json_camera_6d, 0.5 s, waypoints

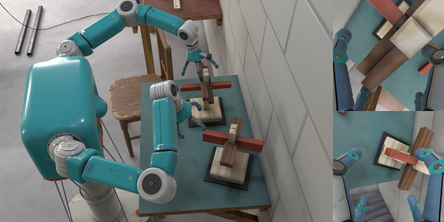R 88 41 1232, 45 46 76, 72 32 -62, 105, tips 0 -59 123, 59 0 124, 0 59 123, -59 0 123. L 154 -186 1553, 30 68 66, -3 70 -71, 96, tips 0 56 123, 75 0 122, 0 -54 123, -82 0 119. Base. Camera 1252, -8 -67 -74
{"right": {"position": [0.088, 0.041, 1.232], "rotation": [0.534, -0.825, 0.186, 0.716, 0.323, -0.619], "gripper": 0.105, "thumb": [0.000, -0.059, 0.123], "index": [0.059, 0.000, 0.124], "middle": [0.000, 0.059, 0.123], "ring": [-0.059, 0.000, 0.123]}, "left": {"position": [0.154, -0.186, 1.553], "rotation": [0.953, -0.193, -0.234, -0.032, 0.703, -0.710], "gripper": 0.096, "thumb": [0.000, 0.056, 0.123], "index": [0.075, 0.000, 0.122], "middle": [0.000, -0.054, 0.123], "ring": [-0.082, 0.000, 0.119]}, "base": [0.000, 0.000, 0.000]}

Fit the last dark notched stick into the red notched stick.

{"right": {"position": [0.088, 0.041, 1.232], "rotation": [0.534, -0.825, 0.186, 0.716, 0.323, -0.619], "gripper": 0.105, "thumb": [0.000, -0.059, 0.123], "index": [0.059, 0.000, 0.123], "middle": [0.000, 0.059, 0.123], "ring": [-0.059, 0.000, 0.123]}, "left": {"position": [0.156, -0.175, 1.566], "rotation": [0.953, -0.193, -0.234, -0.032, 0.702, -0.711], "gripper": 0.081, "thumb": [0.000, 0.017, 0.115], "index": [0.075, 0.000, 0.121], "middle": [0.000, -0.001, 0.106], "ring": [-0.082, 0.000, 0.119]}, "base": [0.000, 0.000, 0.000]}
